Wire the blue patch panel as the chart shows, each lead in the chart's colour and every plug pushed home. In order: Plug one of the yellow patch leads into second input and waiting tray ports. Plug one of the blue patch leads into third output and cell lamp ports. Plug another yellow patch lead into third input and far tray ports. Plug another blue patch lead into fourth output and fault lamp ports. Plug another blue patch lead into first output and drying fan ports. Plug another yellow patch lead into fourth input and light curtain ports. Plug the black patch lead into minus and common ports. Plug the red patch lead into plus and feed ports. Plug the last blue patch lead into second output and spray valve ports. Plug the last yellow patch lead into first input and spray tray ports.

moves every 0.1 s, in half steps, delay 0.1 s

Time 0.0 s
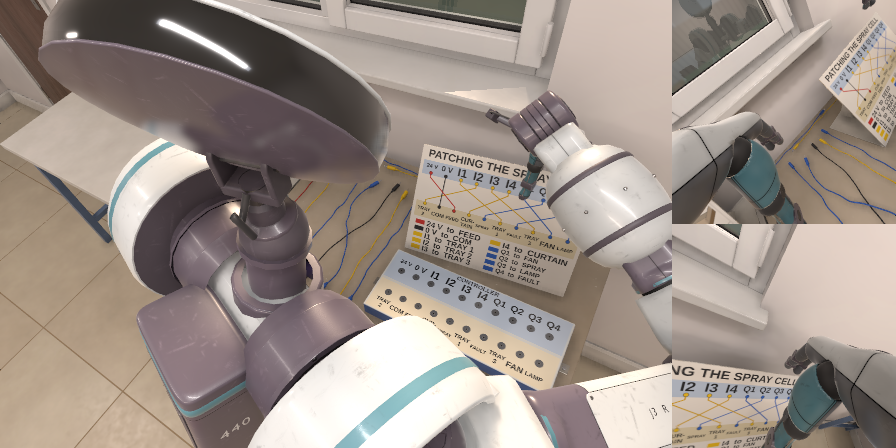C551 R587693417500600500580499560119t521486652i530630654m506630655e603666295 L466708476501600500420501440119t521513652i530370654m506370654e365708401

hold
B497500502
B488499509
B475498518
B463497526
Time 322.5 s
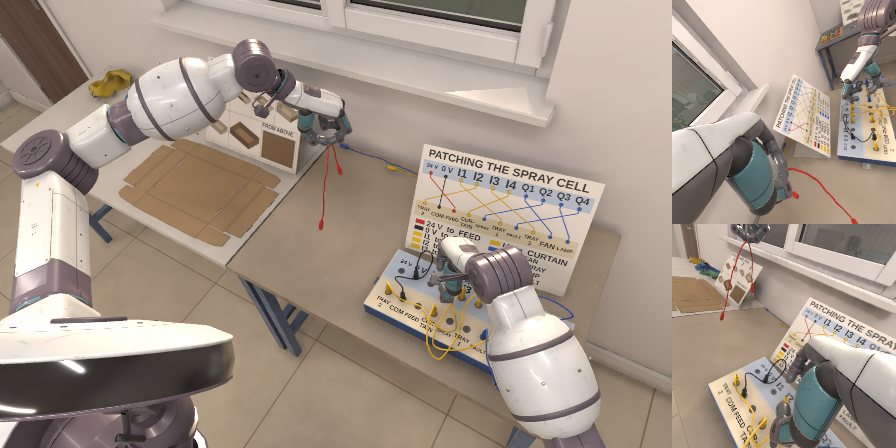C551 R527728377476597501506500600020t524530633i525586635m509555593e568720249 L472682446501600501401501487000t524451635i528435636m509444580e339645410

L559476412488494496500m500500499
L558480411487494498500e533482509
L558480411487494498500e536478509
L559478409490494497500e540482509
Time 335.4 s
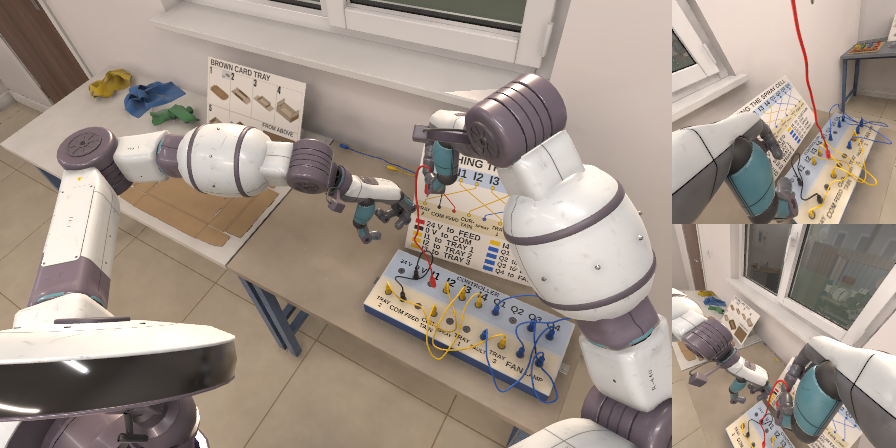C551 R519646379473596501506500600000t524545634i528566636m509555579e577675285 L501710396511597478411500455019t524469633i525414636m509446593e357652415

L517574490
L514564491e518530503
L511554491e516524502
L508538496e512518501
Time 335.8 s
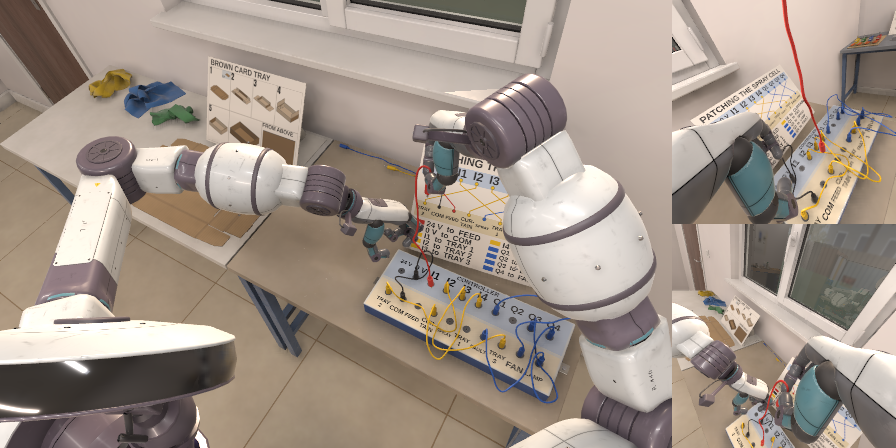C551 R519646379473596501506500600000t524545634i528566636m509555579e577675286 L504724394511597478411500455019t524469633i525414636m509446593e361659416

L505524496
L502514497
hold
hold
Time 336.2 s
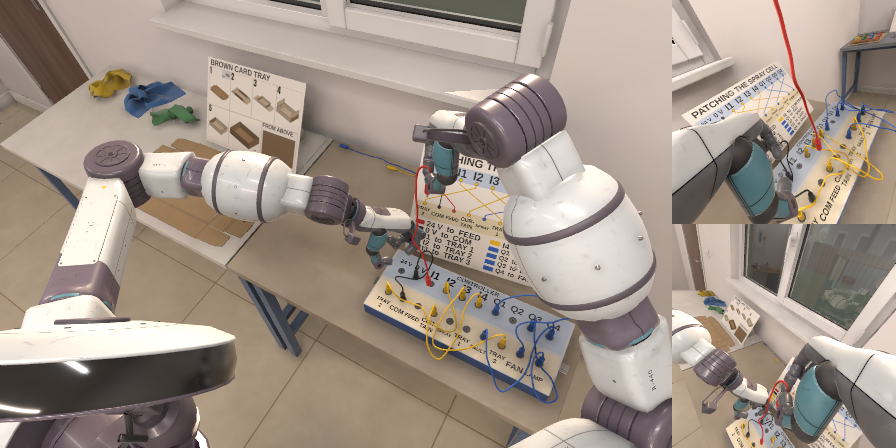C551 R519646379473596501506500600000t524545634i528566636m509555579e577675286 L505728394511597478411500455019t524469633i525414636m509446593e362661416

hold
hold
hold
hold
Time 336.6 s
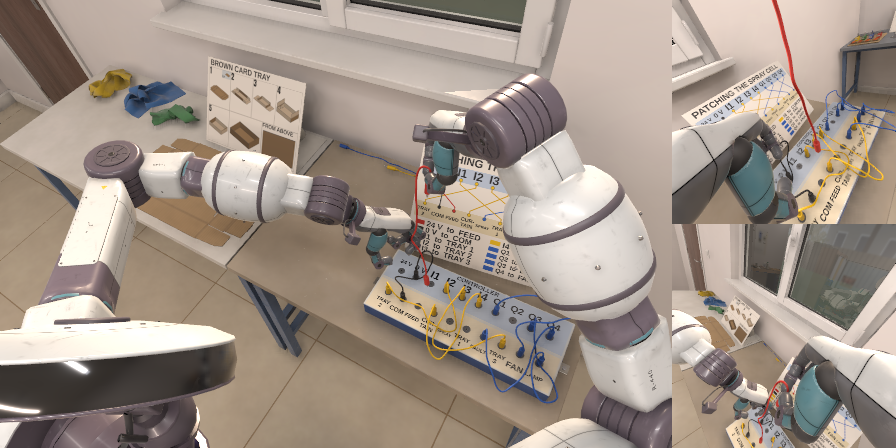C551 R519646379473596501506500600000t524545634i528566636m509555579e577675286 L505728394511597478411500455019t524469633i525414636m509446593e362661416

hold
hold
hold
hold
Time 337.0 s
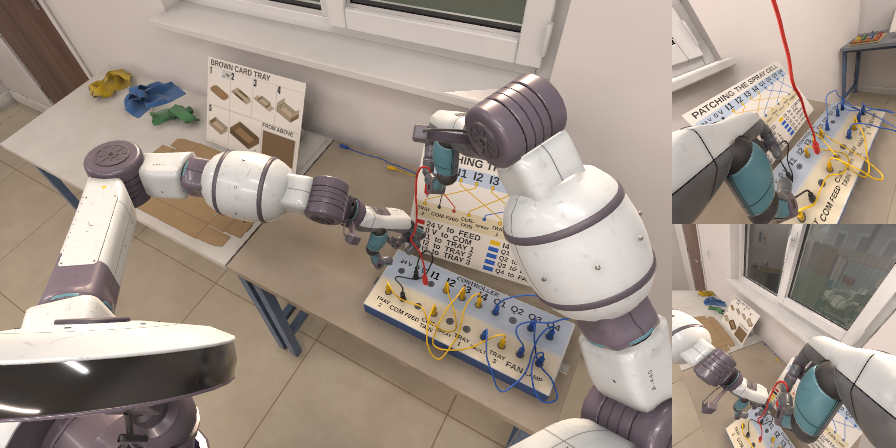C551 R519646379473596501506500600000t524545634i528566636m509555579e577675286 L505728394511597478411500455019t524469633i525414636m509446593e362661416

hold
hold
hold
hold
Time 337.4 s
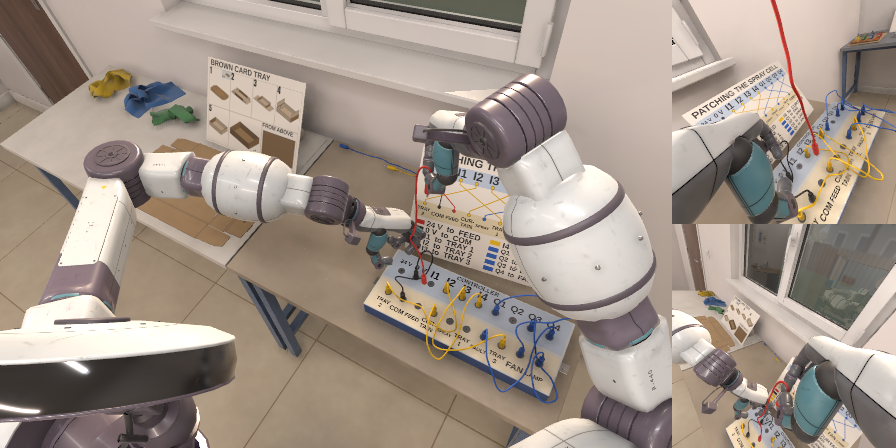C551 R519646379473596501506500600000t524545634i528566636m509555579e577675286 L505728394511597478411500455019t524469633i525414636m509446593e362661416

hold
hold
hold
hold
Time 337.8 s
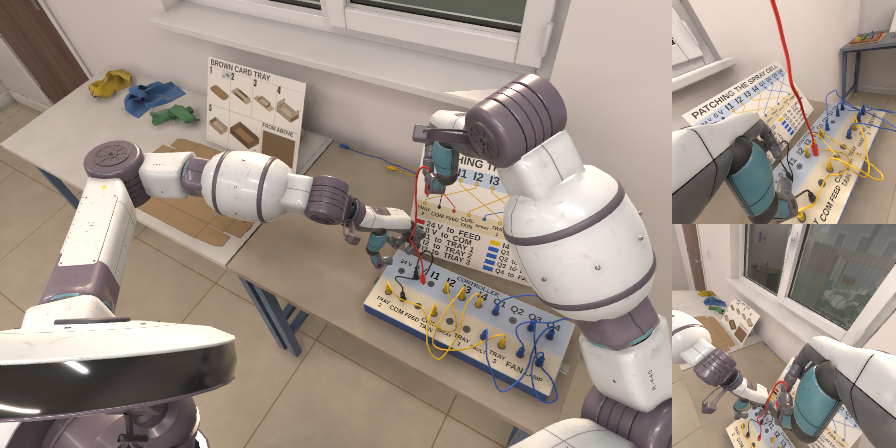C551 R519646379473596501506500600000t524545634i528566636m509555579e577675286 L505728394511597478411500455019t524469633i525414636m509446593e362661416

hold
hold
hold
hold
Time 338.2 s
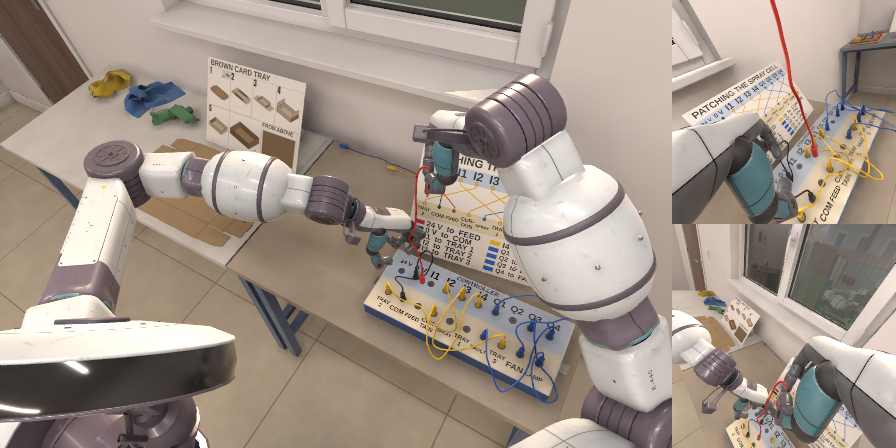C551 R519646379473596501506500600000t524545634i528566636m509555579e577675286 L505728394511597478411500455019t524469633i525414636m509446593e362661416

hold
hold
hold
hold
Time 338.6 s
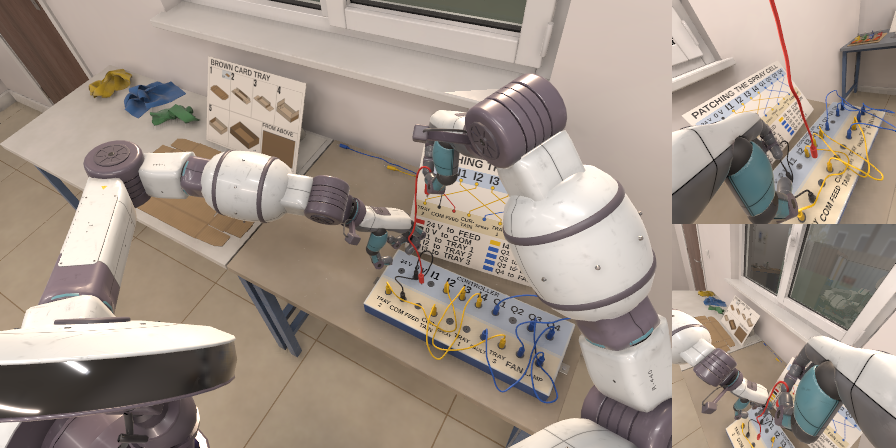C551 R519646379473596501506500600000t524545634i528566636m509555579e577675286 L505728394511597478411500455019t524469633i525414636m509446593e362661416

hold
L507498498
L515496496
L525496489
L531496481
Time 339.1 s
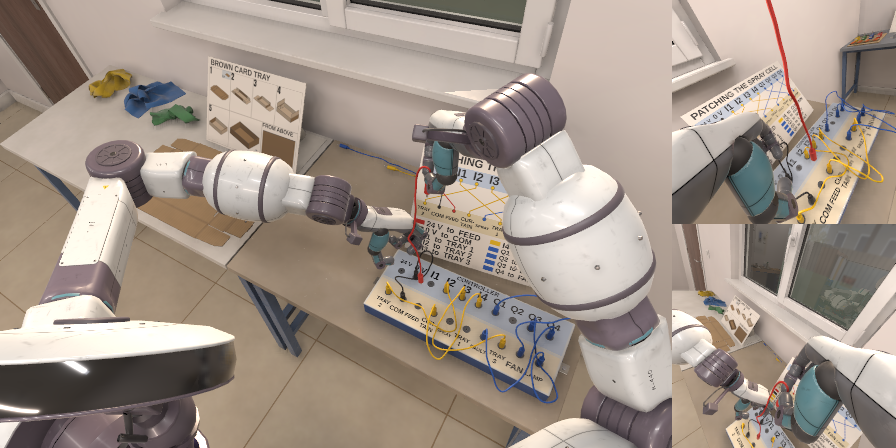C551 R519646379473596501506500600000t524545634i528566636m509555579e577675286 L506727394511597478411500455019t524469633i525414636m509446593e364661416

L529496477
L526498474
L517500480e523494502
L509500484e514494501
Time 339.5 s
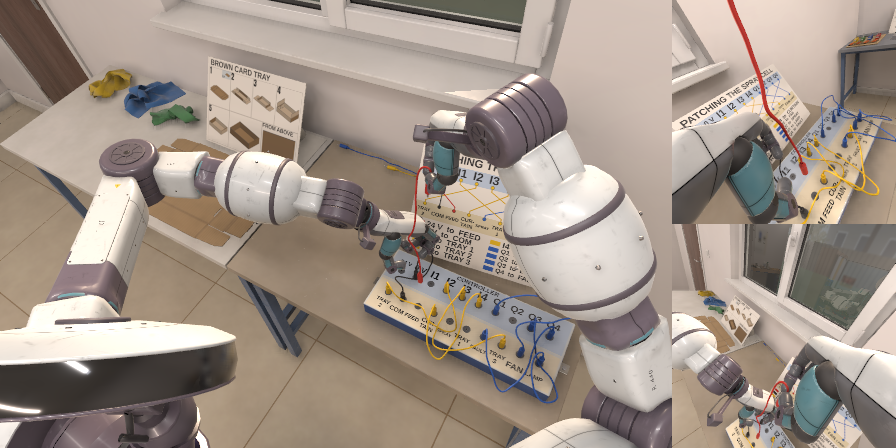C551 R519646379473596501506500600000t524545634i528566636m509555579e577675286 L513727389511597478411500455019t524469633i525414636m509446593e371662417

L503498492
hold
hold
hold
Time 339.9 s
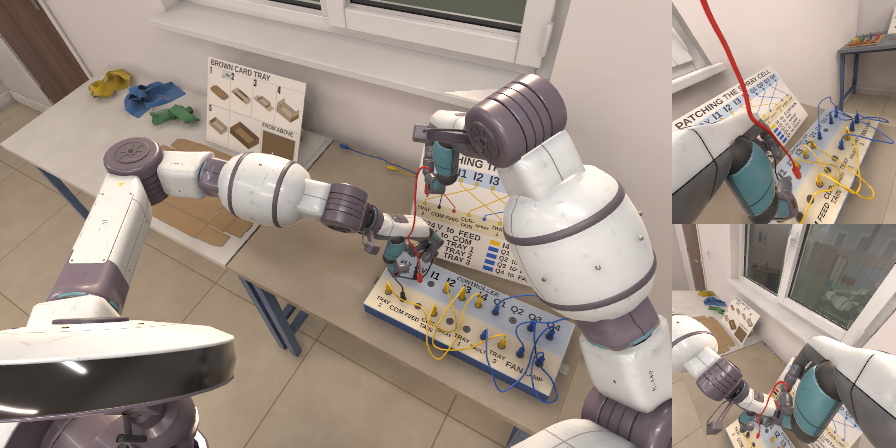C551 R519646379473596501506500600000t524545634i528566636m509555579e577675285 L514727387511597478411500455019t524469633i525414636m509446593e373661417

hold
L501500496t500498500i500502500
L503500490t500495500i500505500
L505500484i501505500
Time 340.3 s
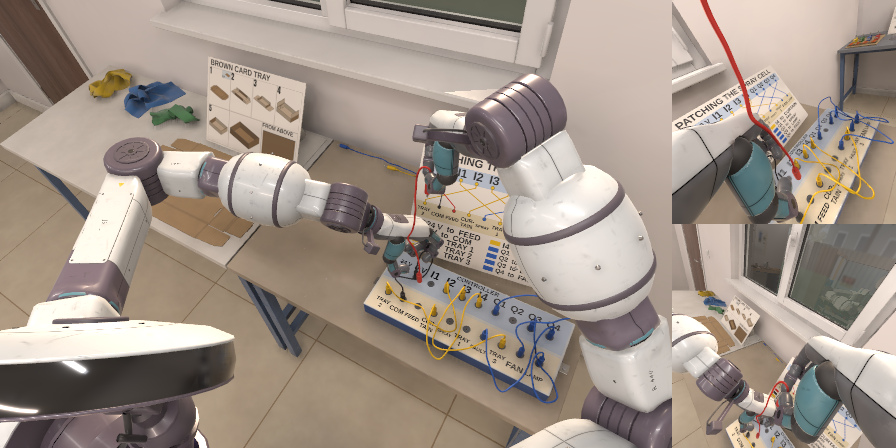C551 R519646379473596501506500600000t524545634i528566636m509555579e577675285 L514727386511597478411500455017t524468633i525416636m509446593e373661417

L506502482i501505500
L507502483i501505500
L507500488t500499500i500505500
L502500494t500498500i500505500
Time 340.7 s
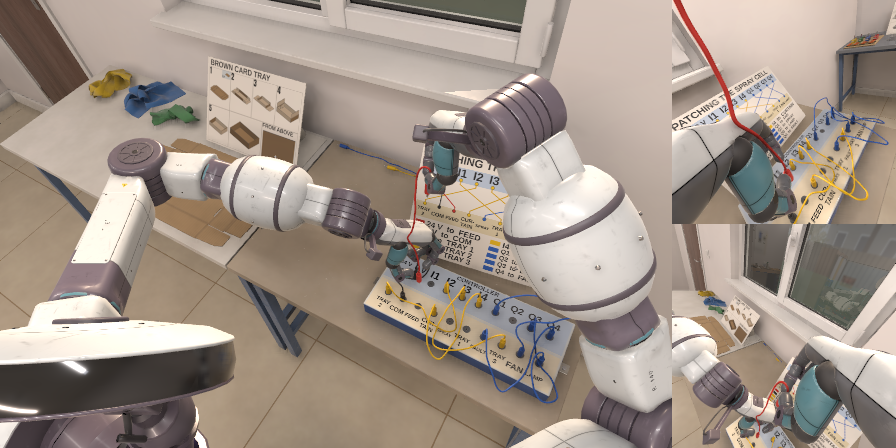C551 R519646379473596501506500600000t524545634i528566636m509555579e577675285 L515727383511597478411500455009t524464633i527422636m509446593e375662417

Lt500497500i501505500
Lt500496500i501505500
Lt500496500i501505500
Lt500496500i500505500
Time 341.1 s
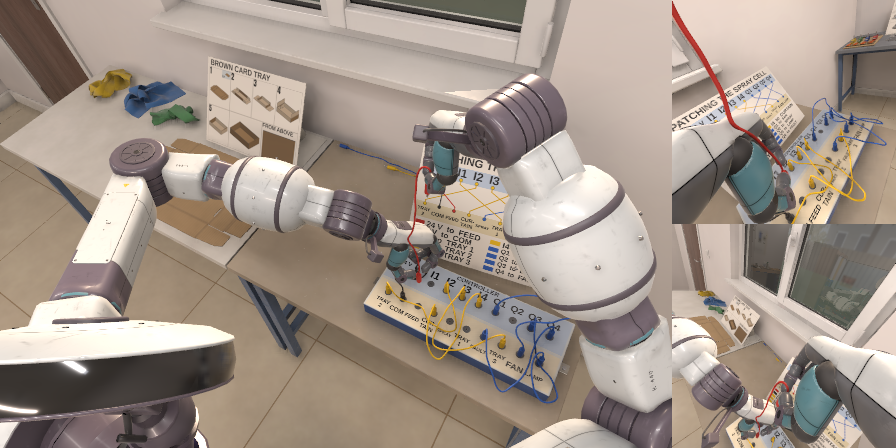C551 R519646379473596501506500600000t524545634i528566636m509555579e577675285 L515727382511597478411500455004t524461633i527428636m509446593e375662417

Lt500496500i500505500
Lt500496500i500504500
Lt500495500i501504500
Lt500495500i501505499
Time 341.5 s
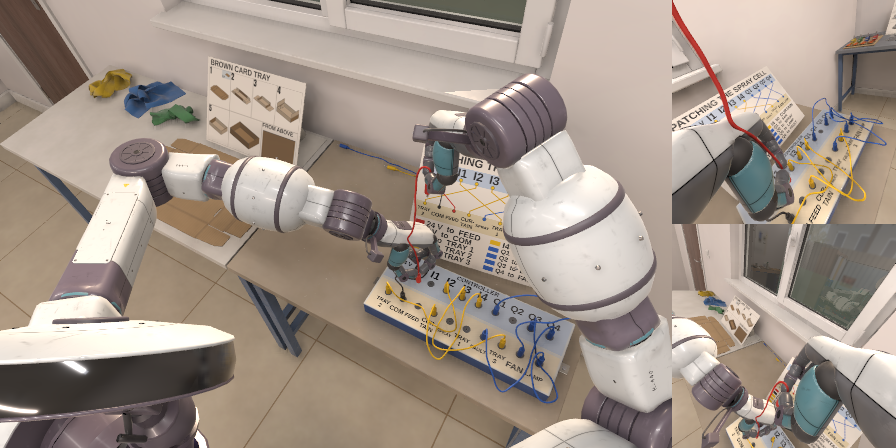C551 R519646379473596501506500600000t524545634i528566636m509555579e577675285 L515727382511597478411500455000t524456634i528434636m509446593e375662417

Lt500495499
Lt500498498i500502498
Lt500495497i501505496m500500498
R501500498 Lt500494497i501506496m500501496
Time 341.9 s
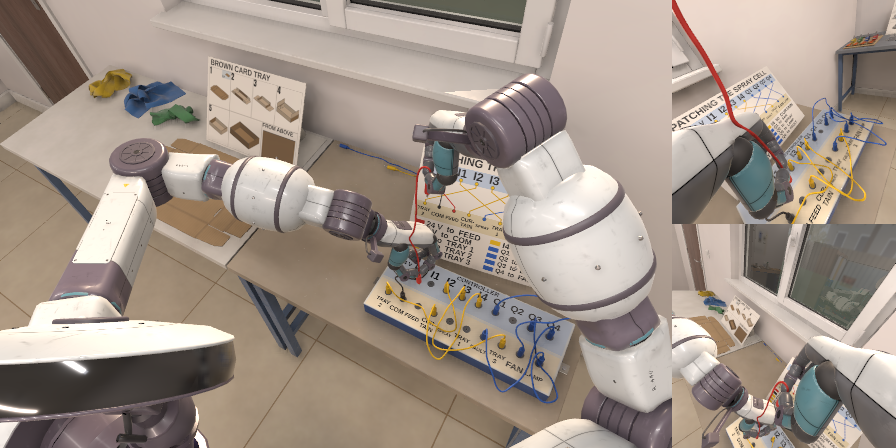C551 R519646379473596501506500600000t524545634i528566636m509555579e577675285 L515727382511597478411500455000t524455634i528435637m509446593e375662417

R510506497
R520514493 Lm500500496
R539526487 Lm500500496
R557536480 Lm500500496
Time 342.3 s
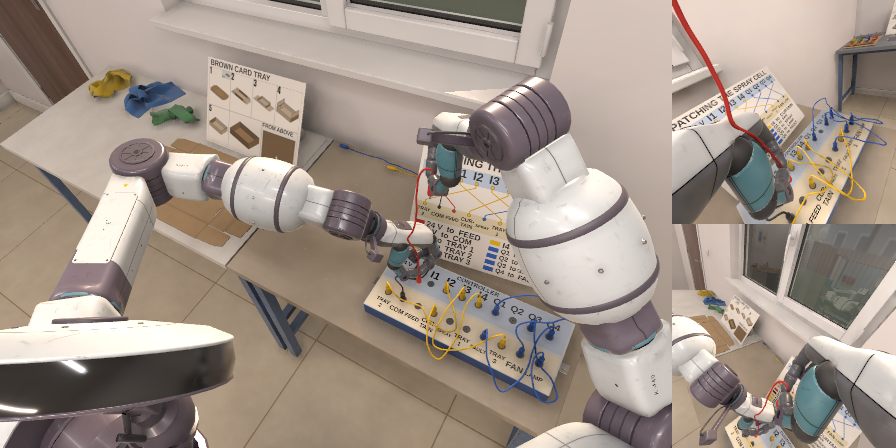C551 R522648378474596501506500600000t524545634i528566636m509555579e579677281 L515727382511597478411500455000t524455634i528435636m509446587e375662417

R570546475 L502500501m500500496
R576556471 L501500506500502500500
R566564477500498500500 L499498522502506501500m500500496
R549568484498496499500 L495496541502510501500
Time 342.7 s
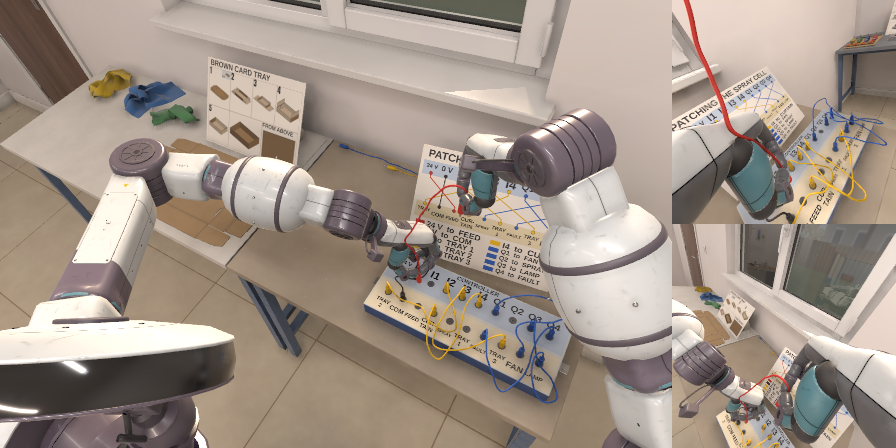C551 R535657373473596501506500600000t524545634i528566636m509555579e581683270 L515727383511597478411500455000t524455634i528435636m509446583e375662417

R524578498498494499500 L492496561500514500500
R501584508500492497500 L489496579499518502500m500499498e480480500
R484592515500488497500 L487496589500520503500
R474596518500488497500 L490498589502520501500m500498499
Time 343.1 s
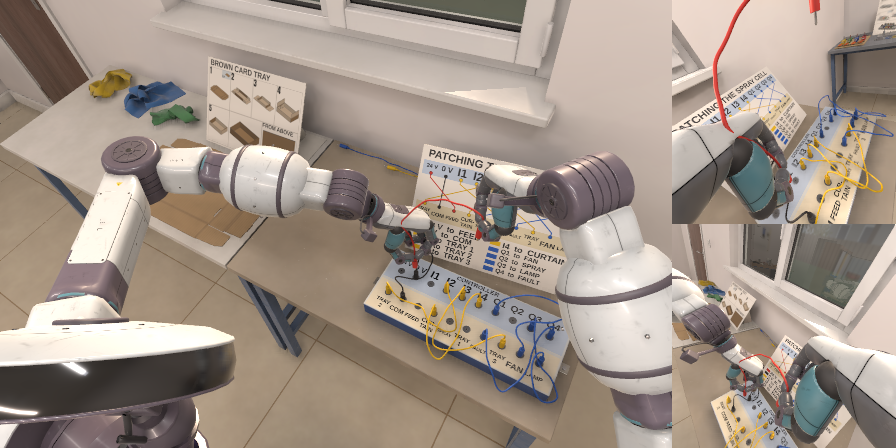C551 R541673372474597500501501600000t524545634i528566636m509555579e580692260 L514726395508597478407499464000t524455634i528435636m509446580e372659417

R469598519500488497500 L492512576502518501500
R466598520500488497500 L495526561500514503500
R467598521500488497500 L496542536500510503500
R467598521500486497500 L497552518e506522499
